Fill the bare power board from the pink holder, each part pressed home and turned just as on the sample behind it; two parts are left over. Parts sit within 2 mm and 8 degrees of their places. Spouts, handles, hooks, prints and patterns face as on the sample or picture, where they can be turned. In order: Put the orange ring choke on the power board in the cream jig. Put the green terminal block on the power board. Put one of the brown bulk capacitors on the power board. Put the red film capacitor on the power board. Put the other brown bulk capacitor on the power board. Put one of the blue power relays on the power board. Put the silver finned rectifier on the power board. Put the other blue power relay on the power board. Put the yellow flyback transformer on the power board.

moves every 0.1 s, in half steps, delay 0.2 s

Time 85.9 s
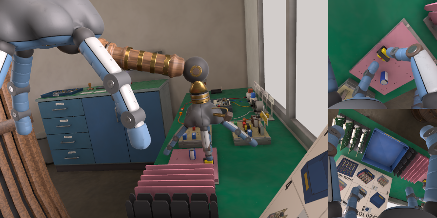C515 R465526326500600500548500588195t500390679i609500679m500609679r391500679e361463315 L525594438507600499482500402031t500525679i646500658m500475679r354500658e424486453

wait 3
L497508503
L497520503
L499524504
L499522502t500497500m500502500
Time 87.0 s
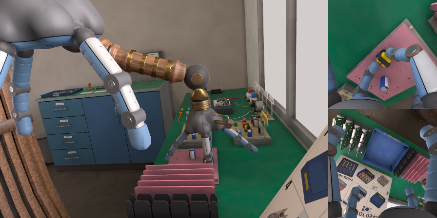C515 R465526326500600500548500588195t500390679i609500679m500609679r391500679e361463315 L525601438506600499482500402027t500523679i646500658m500476679r354500658e427485454

Lt500491495i497500503m500514492r503500503
L497498503t500482489i493500506m500527483r507500506
L499484504498498499500t500477485i493500506m500534477r508500506e503494490
L498468508498496499500i492500506r508500506
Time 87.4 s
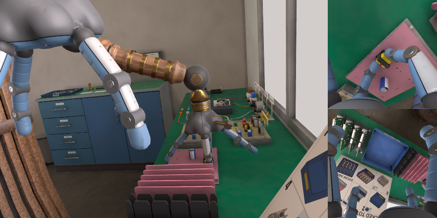C515 R465526326500600500548500588195t500390679i609500679m500609679r391500679e361463315 L525601438507600499481500402022t500520679i646500658m500479679r355500658e427485455

L497452524500486500500t500477485i492500506r508500506
L496446547502472501500t500478486i492500506r508500505
L495452576500454500500i492500505r508500505
L494464599500440500500i492500505r508500505
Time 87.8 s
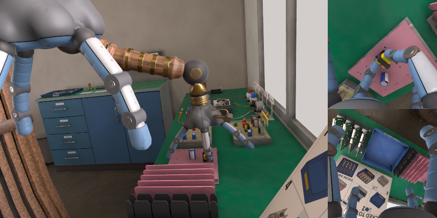C515 R465526326500600500548500588195t500390679i609500679m500609679r391500679e361463315 L525595440507600499487500401019t500519678i636500666m500480678r364500665e423486453

L494482611499434502500i492500505r508500505
L494494611499432502500i492500505r508500505
L493500613502430501500r509500504
L494500611502430501500i496500502r508500504e527490502
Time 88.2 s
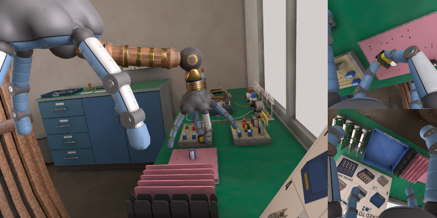C515 R465526326500600500548500588195t500390679i609500679m500609679r391500679e361463315 L524587460507600501528499404019t500519678i627500672m500480678r374500672e418489455

L494498611502432501500
L494498611502432501500
L494508611502432501500i499500500
L495516603500438500500
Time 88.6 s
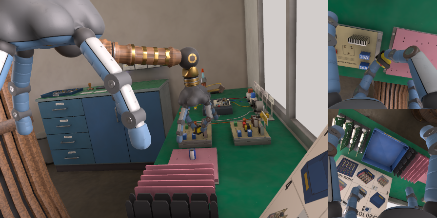C515 R465526326500600500548500588195t500390679i609500679m500609679r391500679e361463315 L523587485505600504574499433019t500519678i621500675m500480678r383500676e422488457

L495526582502452501500i498500501
L496532558503466499500i497500501
L497528529503482499500
L497520510
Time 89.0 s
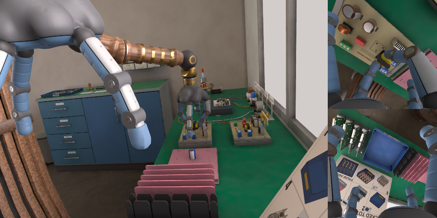C515 R465526326500600500548500588195t500390679i609500679m500609679r391500679e361463315 L522591507501600506596500473019t500519678i619500676m500480678r384500677e431486461

L496508501500500500500
L496500501
L498498499
hold
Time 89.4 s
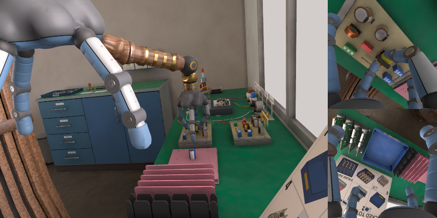C515 R465526326500600500548500588195t500390679i609500679m500609679r391500679e361463315 L522596511501600507598500482019t500519678i616500677m500480678r384500677e434486464

hold
hold
L500500500
hold
L498502499
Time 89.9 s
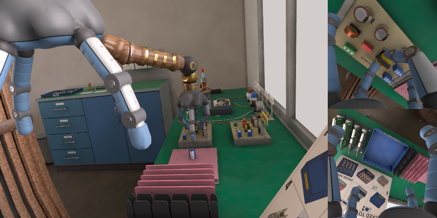C515 R465526326500600500548500588195t500390679i609500679m500609679r391500679e361463315 L522596511501600507598500481019t500519678i616500677m500480678r384500677e434486464

L497504501
L497508501
L497510501
L497514501501502498500
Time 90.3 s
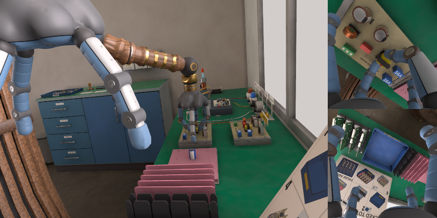C515 R465526326500600500548500588195t500390679i609500679m500609679r391500679e361463315 L522597511501600507598500481019t500519678i616500677m500480678r384500677e434486465

L498518499
L497522501500500500500
L497526501
L497530501
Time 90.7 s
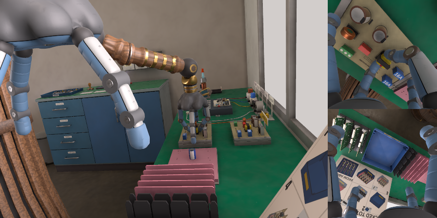C515 R464526326500600500548500588195t500390679i609500679m500609679r391500679e361463315 L522599511502600507598499481018t500519677i616500677m500480677r384500677e434486466

L497530503
L495530503
hold
hold
L495518503
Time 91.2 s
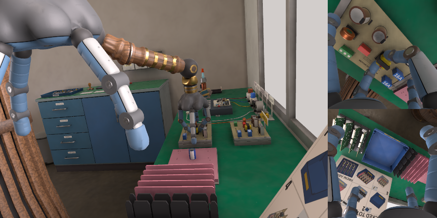C515 R464526326500600500548500588195t500390679i609500679m500609679r391500679e361462315 L522599511502600507598500481018t500517676i616500677m500479676r384500677e436485467

L495506503t500484491i499500500m500526486
L495502503t500494497m500509496
L495498503t500500499i501500500m500500499
Lt500501499i501500500m500499499
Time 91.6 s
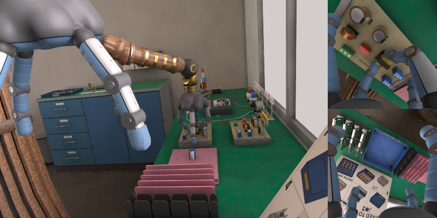C515 R465526326500600500548500588195t500390679i609500679m500609679r391500679e361463315 L522599511501600507598500481019t500518677i616500677m500479677r384500677e435486466

hold
L497498501
L497496501
L497484501t500498499
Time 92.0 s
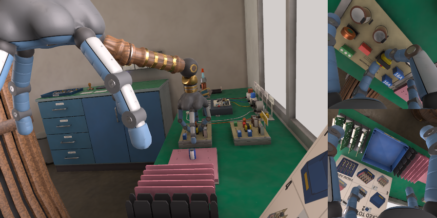C515 R465526326500600500548500588195t500390679i609500679m500609679r391500679e361463315 L522599511501600507598500481023t500521677i617500677m500478677r384500677e434486466

L493468502
L482448503t500497499
L467432506497500501500t500497499m500501500
L458422508496500501500t500503501i514500492m500499501r485500492e472502468
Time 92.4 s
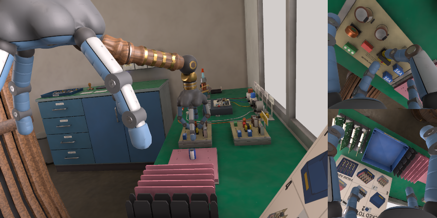C515 R465526326500600500548500588195t500390679i609500679m500609679r391500679e361463315 L521594511502600507598500481022t500520676i617500677m500478676r384500677e433486464

L453420510495500503500t500508502i519500489m500495502r480500489
L451430510495500503500t500515502i520500488m500488502r480500488
L450444511495500503500t500517502i517500488m500483502r484500489
L450464511495500503500t500519501i511500491m500481501r489500491
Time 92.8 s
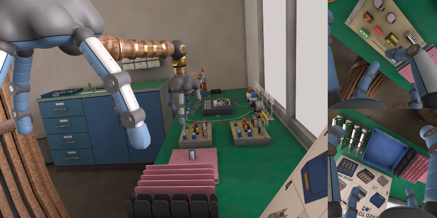C515 R465526326500600500548500588195t500390679i609500679m500609679r391500679e361463315 L512577513502600504598499481029t500524677i631500669m500476677r369500669e424488457

L453484510494500505500t500519501i507500494m500481501r492500493
L464496507t500518500i504500497m500481500
L479500506t500518500m500481500r495500496
L491500503t500518500i501500499m500481500
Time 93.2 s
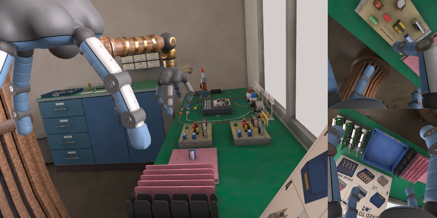C515 R465526326500600500548500588195t500390679i609500679m500609679r391500679e361463315 L502570515501600501598499480073t500547679i644500659m500454679r359500662e417489454

Lt500518500m500481500
Lt500518500m500481500
Lt500518500i504500497m500481500
Lt500518500m500481500
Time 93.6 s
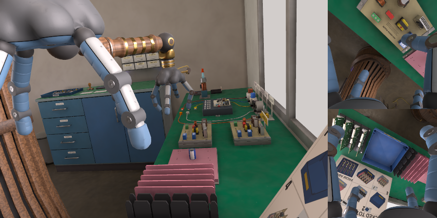C515 R465526326500600500548500588195t500390679i609500679m500609679r391500679e361463315 L500570515500600500598500480118t500570679i643500660m500432679r354500658e416490454

Lt500518500i504500497m500481500
Lt500514500i501500499m500481499
Lt500515500m500481499
Lt500513500m500485499
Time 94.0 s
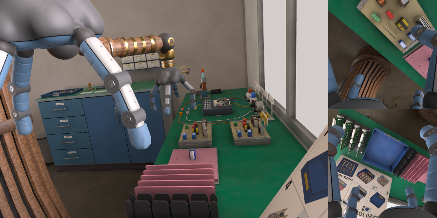C515 R465526326500600500548500588195t500390679i609500679m500609679r391500679e361463315 L500570515500600500598500480164t500593679i647500657m500408680r354500657e416490454

Li502500498
Lt500506500
Lt500504499
Lt500501500
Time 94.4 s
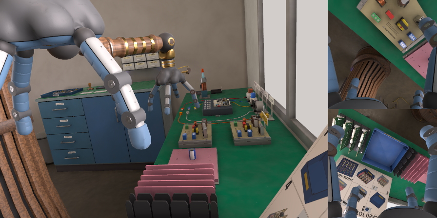C515 R465526326500600500548500588195t500390679i609500679m500609679r391500679e361463315 L500570515500600500598500480195t500608679i644500660m500391678r354500657e416490454

hold
hold
hold
hold
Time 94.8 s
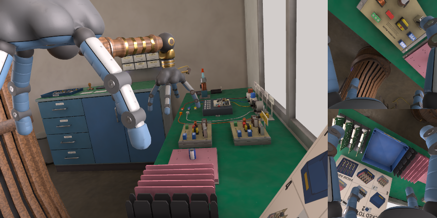C515 R465526326500600500548500588195t500390679i609500679m500609679r391500679e361463315 L500570515500600500598500480195t500610679i644500659m500390678r354500657e416490454

hold
hold
hold
hold
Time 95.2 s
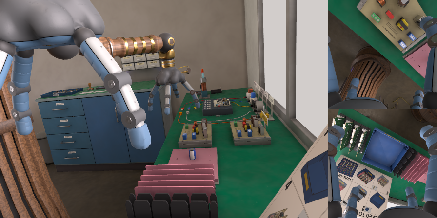C515 R465526326500600500548500588195t500390679i609500679m500609679r391500679e361463315 L500570515500600500598500480195t500609679i644500659m500390678r354500657e416490454

hold
hold
hold
hold
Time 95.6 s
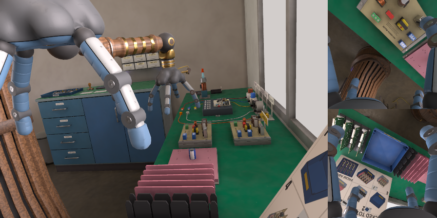C515 R465526326500600500548500588195t500390679i609500679m500609679r391500679e361463315 L500570515500600500598500480195t500609679i644500659m500390678r354500657e416490454

done
